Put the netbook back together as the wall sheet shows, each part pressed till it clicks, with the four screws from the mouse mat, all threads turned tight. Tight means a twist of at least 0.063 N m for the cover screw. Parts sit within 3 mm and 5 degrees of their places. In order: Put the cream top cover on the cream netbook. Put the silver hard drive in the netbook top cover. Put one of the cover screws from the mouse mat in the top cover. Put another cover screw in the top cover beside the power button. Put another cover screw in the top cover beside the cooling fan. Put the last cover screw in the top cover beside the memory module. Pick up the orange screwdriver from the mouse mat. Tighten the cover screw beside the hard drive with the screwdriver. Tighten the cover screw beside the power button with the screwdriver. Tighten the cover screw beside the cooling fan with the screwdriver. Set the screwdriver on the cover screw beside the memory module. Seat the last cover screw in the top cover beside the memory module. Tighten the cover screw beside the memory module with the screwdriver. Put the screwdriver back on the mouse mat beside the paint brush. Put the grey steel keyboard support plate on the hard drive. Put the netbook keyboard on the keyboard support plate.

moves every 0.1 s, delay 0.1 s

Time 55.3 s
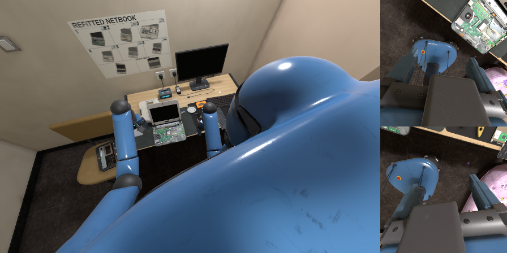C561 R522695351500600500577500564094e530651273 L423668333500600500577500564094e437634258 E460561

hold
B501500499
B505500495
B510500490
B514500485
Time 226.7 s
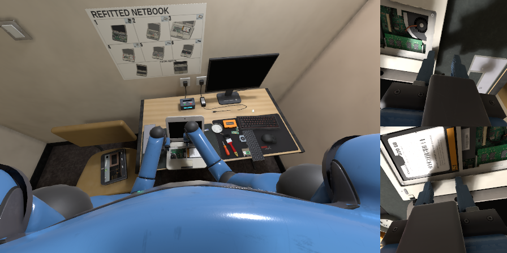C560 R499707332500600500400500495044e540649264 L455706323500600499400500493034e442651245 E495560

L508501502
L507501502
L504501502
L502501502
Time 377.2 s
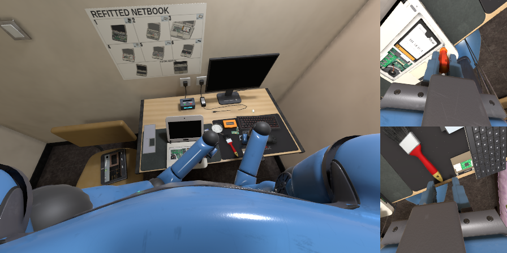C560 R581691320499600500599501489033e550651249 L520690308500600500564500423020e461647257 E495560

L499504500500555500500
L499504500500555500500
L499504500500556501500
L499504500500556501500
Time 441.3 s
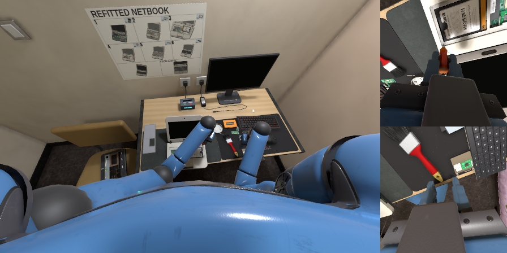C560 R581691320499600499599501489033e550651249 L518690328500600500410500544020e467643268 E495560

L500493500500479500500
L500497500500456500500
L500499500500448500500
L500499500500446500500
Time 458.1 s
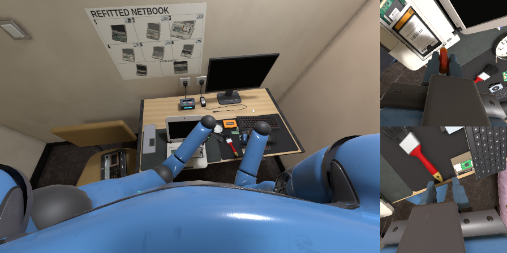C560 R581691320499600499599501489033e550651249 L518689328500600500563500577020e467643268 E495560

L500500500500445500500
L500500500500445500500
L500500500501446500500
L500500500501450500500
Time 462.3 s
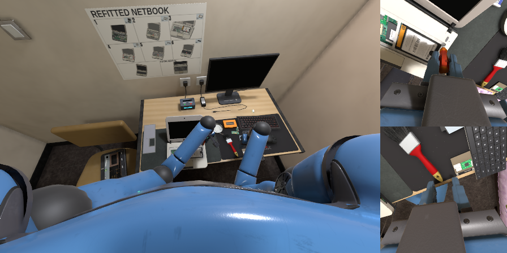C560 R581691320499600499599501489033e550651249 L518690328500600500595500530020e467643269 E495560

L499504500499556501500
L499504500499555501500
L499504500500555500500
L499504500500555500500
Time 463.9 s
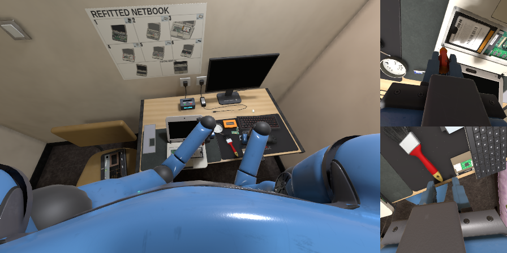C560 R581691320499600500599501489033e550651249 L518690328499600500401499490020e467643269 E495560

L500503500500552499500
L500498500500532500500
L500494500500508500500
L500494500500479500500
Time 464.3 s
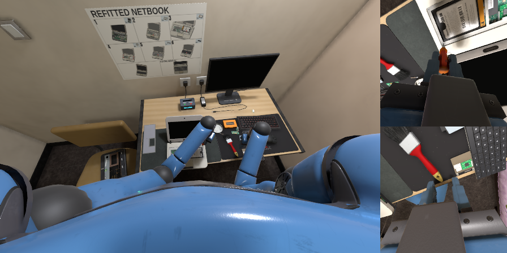C560 R581691320499600499599501489033e550651249 L518690328499600500412499547020e467643268 E495560

L500497500500456500500
L500498500500447500500
L500499500500446500500
L500500500501446500500
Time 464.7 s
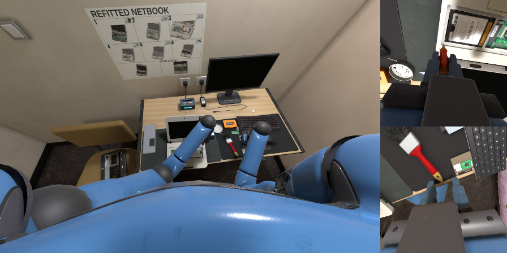C560 R581691320499600499599501489033e550651249 L518688328500600500401499484020e467643269 E495560

L500500500501445500500
L500500500500445500500
L500500500500446500500
L500500500500446500500
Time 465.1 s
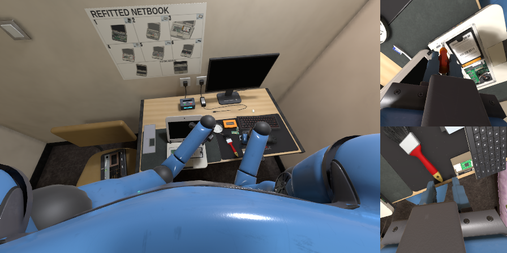C560 R581691320499600499599501489033e550651249 L518689328500600500445500416020e467643268 E495560

L500500500500445500500
L500500500500445500500
L500499500500446500500
L500499499500446500500
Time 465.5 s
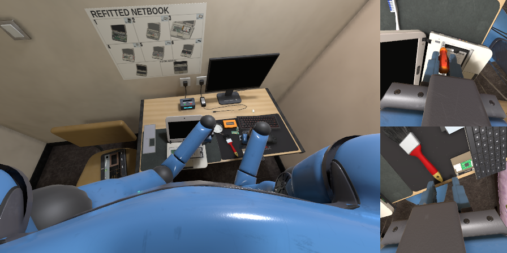C560 R581691320499600499599501489033e550651249 L518689328500600500525500403020e467643268 E495560

L500500500500445500500
L500500500500445500500
L500500500500446500500
L500500500500446500500
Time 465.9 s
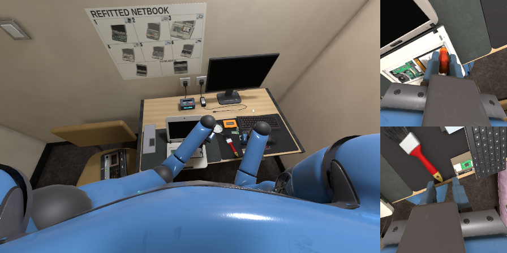C560 R581691320499600499599501489033e550651249 L518689328500600500589500454020e467643269 E495560

L500500500500445500500
L500499500500445500500
L500500499500445500500
L500500500501446500500
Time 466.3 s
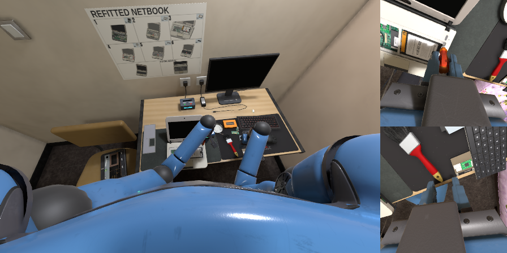C560 R581691320499600499599501489033e550651249 L518689328500600500594500535020e467643269 E495560

L500500500501446500500
L500499500500445500500
L500500499500445500500
L500500500500445500500
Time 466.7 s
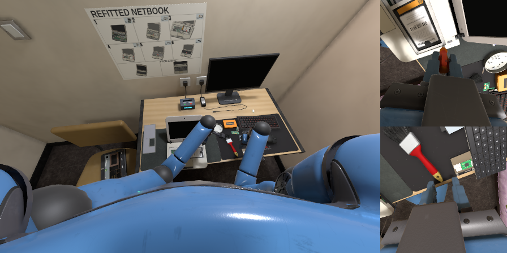C560 R581691320499600499599501489033e550651249 L518689328500600500537500593020e467643268 E495560

L500500500500445500500
L499499500500446500500
L499499500500450500500
L500500500500469500500
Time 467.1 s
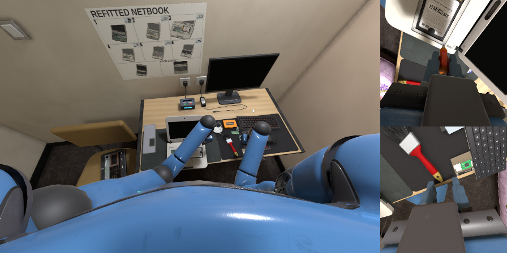C560 R581691320499600499599501489033e550651249 L518689328500600500456500590020e467643268 E495560

L500500500500489500500
hold
hold
L500501499
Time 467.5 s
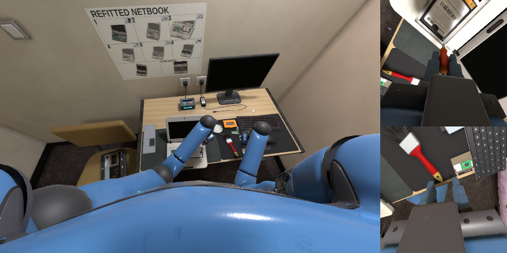C560 R581691320499600499599501489033e550651249 L518689328500600500440500580020e467643269 E495560

L500503499
L500504500
L500504500
hold
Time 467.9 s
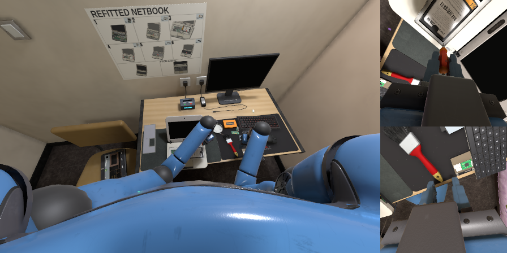C560 R581691320499600499599501489033e550651249 L518690328500600500441500580020e466643268 E495560

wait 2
L500503500
L500505500500503500500
L500505500500523500500
L500505500500544500500
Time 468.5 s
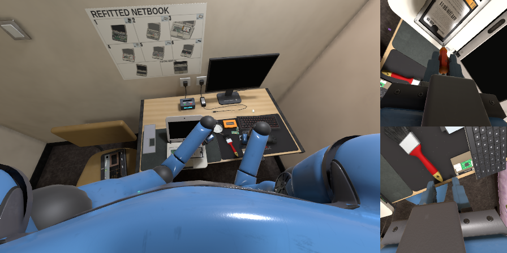C560 R581691320499600500599501489033e550651249 L518690329500600500442500581020e467643269 E495560

L500505500500553500500
L500505500500555500500
L499505500499555500500
L499505500499555500500
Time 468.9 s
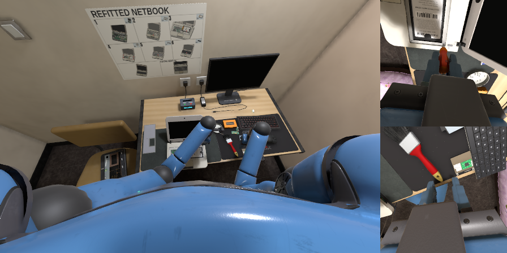C560 R581691320499600500599501489033e550651249 L519690329500600500511500599020e467643269 E495560

L499505500500555500500
L499505499500556500500
L499505500500556500500
L499505500500555501500
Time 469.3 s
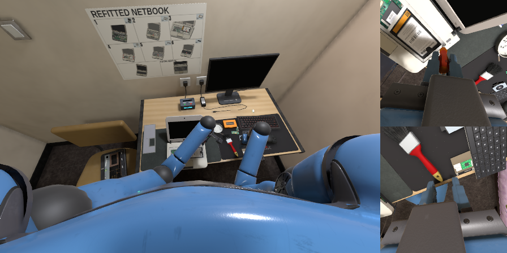C560 R581691320499600500599501489033e550651249 L519690329500600500581500558020e467643269 E495560

L499505500500555501500
L499505500499555500500
L499505500499556500500
L499505500500556500500
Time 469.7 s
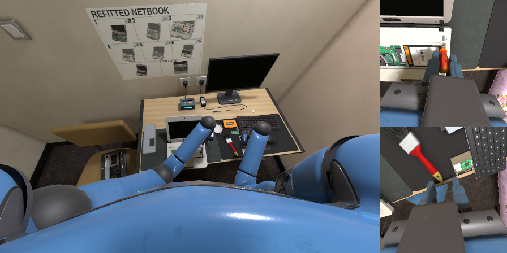C560 R581691320499600500599501489033e550651249 L519690329500600500598500479020e467643269 E495560

L499505500500555500500
L499505500500555501500
L499505500500555501500
L499505500500555500500
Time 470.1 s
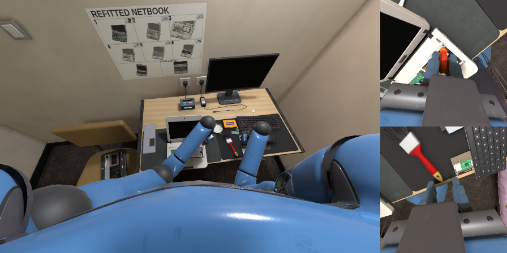C560 R581691320499600500599501489033e550651249 L519690329500600500550500413020e467643269 E495560

L499505500500556500500
L499505500500556500500
L499505500500555500500
L499505501500555500500
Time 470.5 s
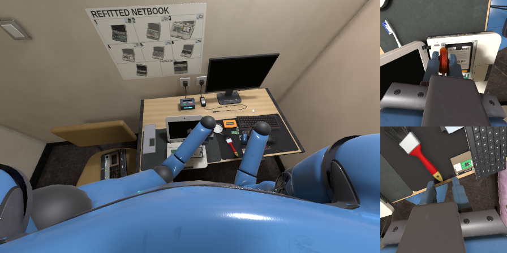C560 R581691320499600500599501489033e550651249 L519690328500600500469500405020e467643269 E495560

L499505501500556500500
L499505500500554500500
L500505500500544500500
L500505500500534500500
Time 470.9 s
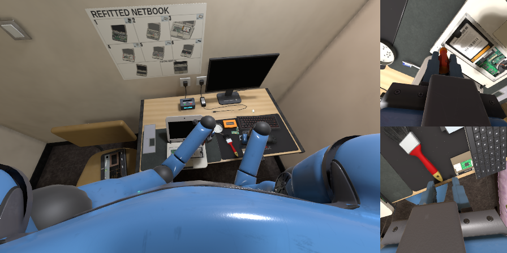C560 R581691320499600500599501489033e550651249 L518690329499600500409499458020e467643269 E495560

L499505500500529499500
L499505500500528499500
L500505500500528500500
L500505500500529500500
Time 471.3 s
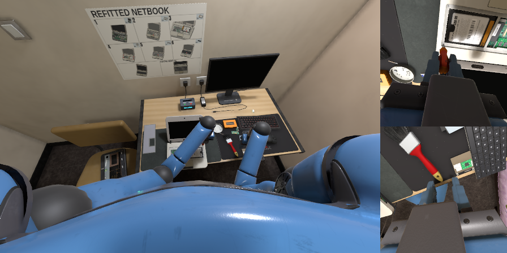C560 R581691320499600500599501489033e550651249 L518690329500600500400500504020e467643269 E495560

L500505500500529500500
L500505500500527500500
L500505500500517500500
hold
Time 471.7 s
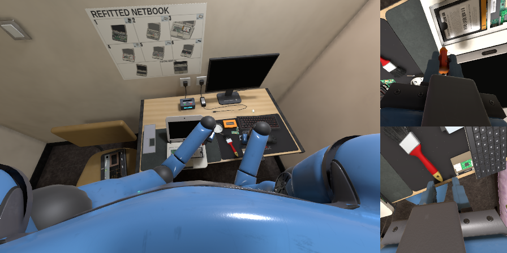C560 R581691320499600500599501489033e550651249 L519690329499600500410499544020e467643269 E495560

hold
L499505500499504500500
L499505500499507500500
hold
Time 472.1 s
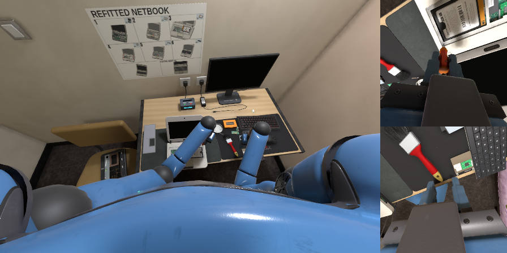C560 R581691320499600500599501489033e550651249 L519690329499600500413499550020e467643269 E495560

L499505499500502500500
hold
hold
L499499500
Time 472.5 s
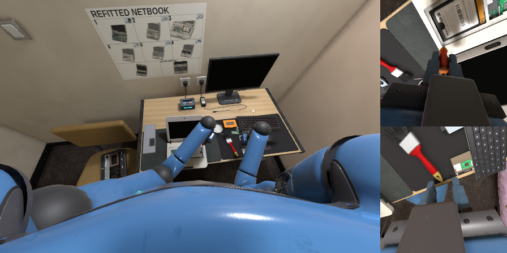C560 R581691320499600500599501489033e550651249 L518690329500600500415500553020e467643269 E495560

L499495500
L500494500
hold
hold
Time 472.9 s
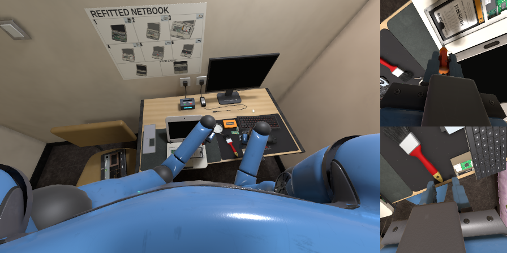C560 R581691320499600499599501489033e550651249 L518689328499600500415500553020e467643268 E495560

hold
L500499500500479500500
L500500500500459500500
L500500500500452500500
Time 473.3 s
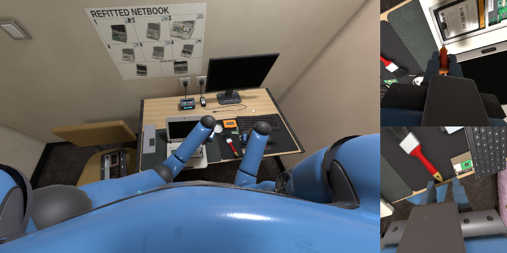C560 R581691320499600499599501489033e550651249 L518689328499600500406500533020e467643269 E495560

L500500500501451500500
L500499500501451500500
L500500500500452500500
L500500500500452500500
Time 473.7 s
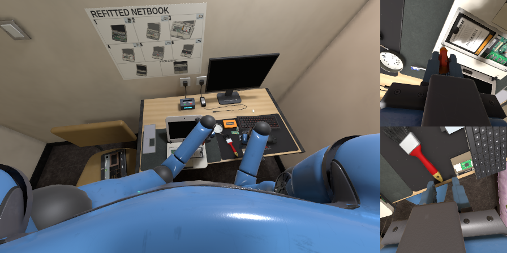C560 R581691320499600499599501489033e550651249 L518689328500600500408500461020e467643268 E495560

L500500500500455500500
L500500500500472500500
L500500500500490500500
hold
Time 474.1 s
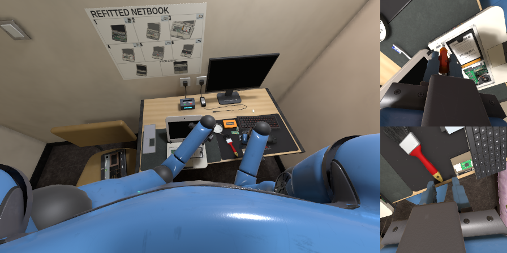C560 R581691320499600499599501489033e550651249 L518689328500600500440500420020e467643268 E495560

hold
L500501499
L499503499
L499504499
L500504500
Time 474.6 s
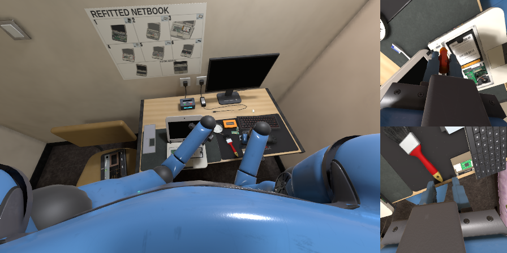C560 R581691320499600499599501489033e550651249 L518690328500600500440500420020e466643268 E495560

hold
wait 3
L500503500
L500505500
L500505500500502500500
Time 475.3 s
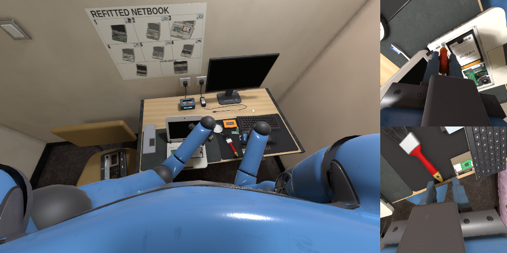C560 R581691320499600499599501489033e550651249 L518691328500600500440500420020e467643268 E495560

L500505500500507500500
L500505500500516500500
L500505500499524500500
L500505500499527500500
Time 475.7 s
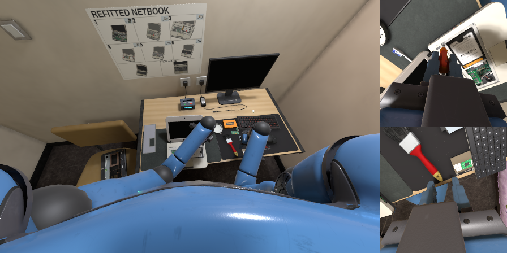C560 R581691320499600500599501489033e550651249 L518691329499600500431500428020e467643269 E495560

L500505500500528500500
L500505499500529499500
L500505499500529499500
L500505500500528500500
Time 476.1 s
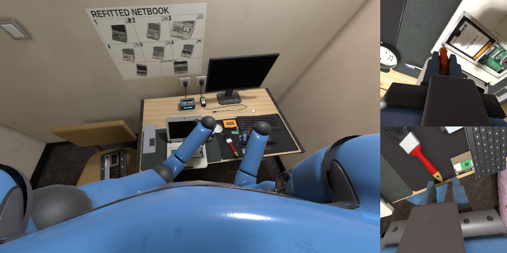C560 R581691320499600500599501489033e550651249 L519690329499600500408499462020e467643269 E495560

L500505500499526500500
L499505500499517500500
hold
L499505500500502500500
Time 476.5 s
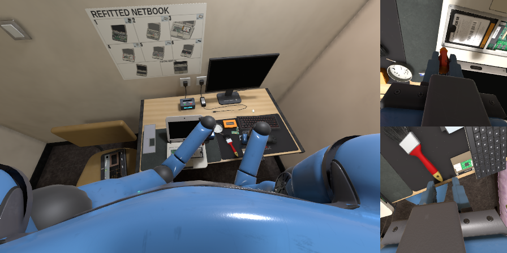C560 R581691320499600500599501489033e550651249 L519691329499600500400499495020e467643269 E495560

hold
L500505500500501500500
L500505500500504500500
L499505500500506500500
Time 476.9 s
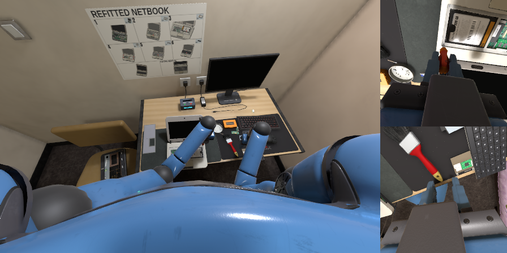C560 R581691320499600500599501489033e550651249 L519691329499600500400499496020e467643269 E495560

L499505500500505500500
hold
hold
L500499499
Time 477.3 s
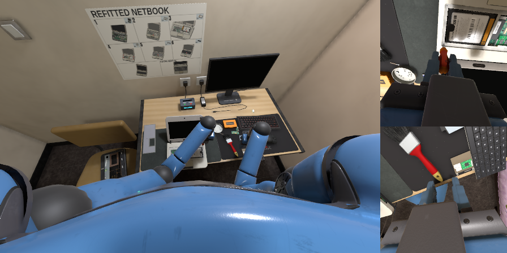C560 R581691320499600500599501489033e550651249 L518691329500600500400500502020e467643269 E495560

L499495499
L500494500
hold
hold
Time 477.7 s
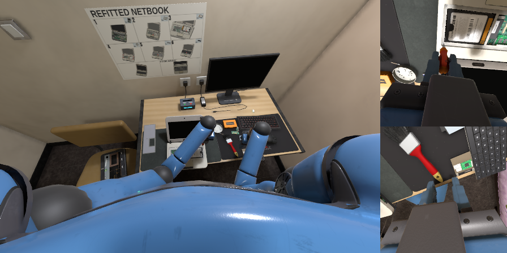C560 R581691320499600499599501489033e550651249 L518689328499600500400499503020e467643268 E495560

hold
L500498500500489500500
L500496501500478500500
L499494500500468500500
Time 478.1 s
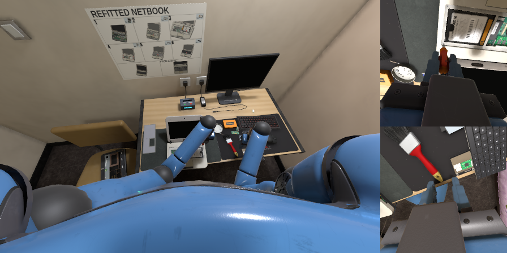C560 R581691320499600499599501489033e550651249 L518689328499600500400499496020e467643269 E495560

L498494499500460500500
L493496496500456500500
L487497494500456500500
L483499493500456500500
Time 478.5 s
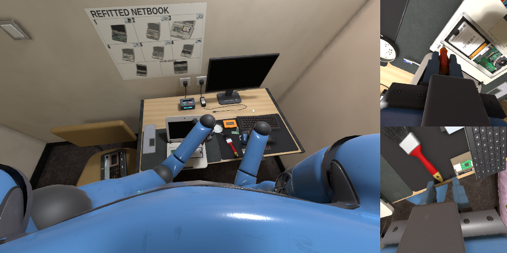C560 R581691320499600499599501489033e550651249 L517686327500600500418500442020e466643268 E495560

L481500492500456500500
L481500491500456501500
L481499491500456501500
L481500492500456500500
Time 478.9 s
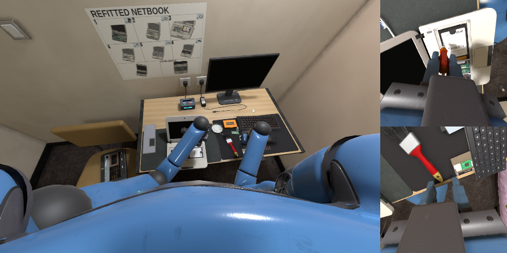C560 R581691320499600499599501489033e550651249 L509686324500600500472500404020e461646263 E495560

L481500492500456500500
L481500491500456500500
L480500491500456500500
L480500491500456501500
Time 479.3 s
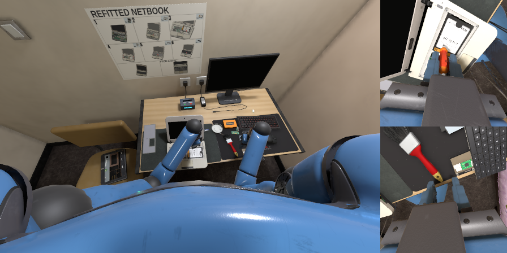C560 R581691320499600499599501489033e550651249 L501686320500600500539500408020e455648258 E495560

L480500492500456501500
L481500492500456500500
L480500491500455500500
L480499491500456500500
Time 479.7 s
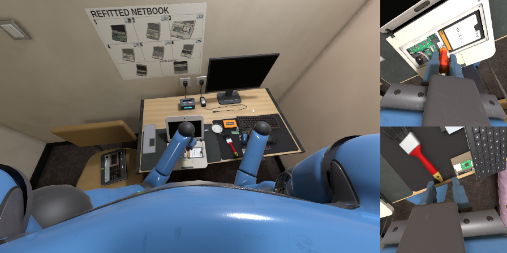C560 R581691320499600499599501489033e550651249 L492686317500600500588500453020e450650252 E495560

L481499491500456500500
L481500491500456500500
L480500492500456501500
L481500492500456501500
